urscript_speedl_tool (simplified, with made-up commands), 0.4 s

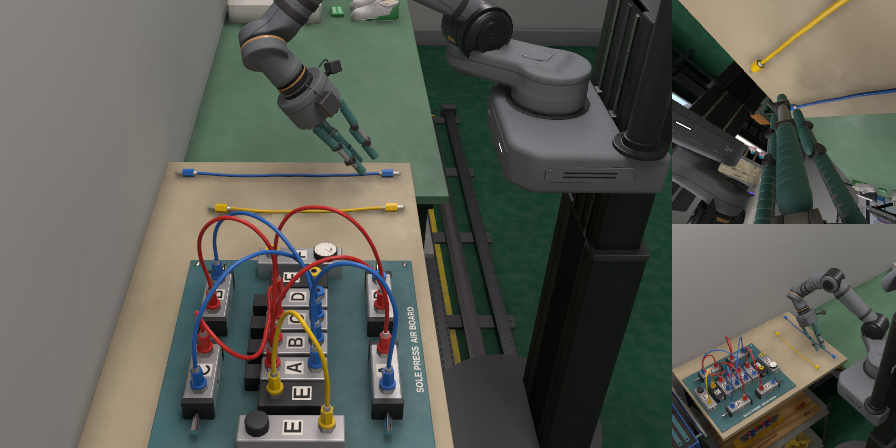R 55 780 1284, 59 80 8, -79 60 -12, 28. Base. Camera 853, 0 59 81, 100 -1 0

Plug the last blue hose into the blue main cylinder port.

speedl(in_tool([-0.114, -0.028, 0.091, 0.57, 0.23, 0.23]), a=5)
rq_move(199)
set_base([0.000, 0.000, 0.000])
